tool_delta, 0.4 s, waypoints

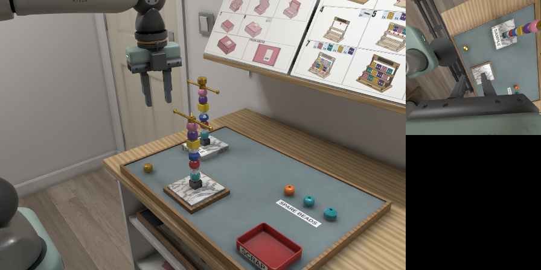R -114 283 766, 0 100 0, 92 0 39, 36. Camera 525, -2 44 90, 100 4 0

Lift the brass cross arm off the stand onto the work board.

R414547485500500470500
